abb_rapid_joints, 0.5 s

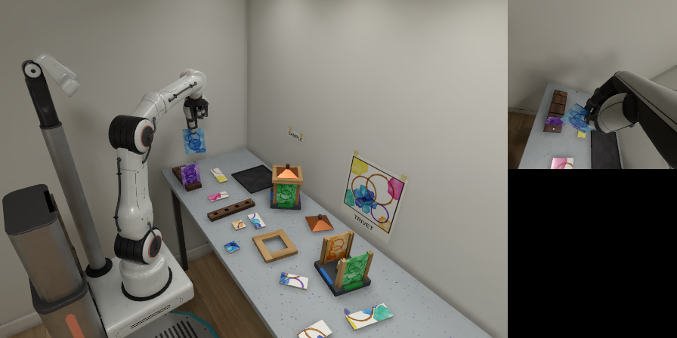R joints -37 5 83 0 68 -50, 487 425 334, 1 1 -100, 44 90 1, 0, tips 21 56 176, 33 76 178, 9 75 178, -15 60 79, -31 60 72. Torso joints 406. Base. Camera -94 -799 903, 53 68 -51, 80 -60 2
MoveAbsJ [-37.3,5.4,83.2,-0.1,67.7,-50.4], vmax, fine, tool0;
g_MoveTo 0.0;
Set_thumb [21.1,56.4,176.1];
Set_index [33.3,75.8,178.0];
Set_middle [8.7,75.5,177.9];
Set_ring [-14.5,60.1,79.5];
Set_little [-31.4,59.5,71.9];
Set_torso [406.0];
Set_base [0.0,0.0,0.0];

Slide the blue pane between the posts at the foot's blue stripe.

MoveAbsJ [-26.1,-5.8,93.3,-1.9,68.5,-48.7], vmax, fine, tool0;
Set_thumb [22.3,70.5,171.2];
Set_index [31.9,69.8,175.7];
Set_middle [8.0,68.6,175.1];
Set_ring [-14.9,60.4,79.3];
Set_little [-30.8,59.5,71.7];
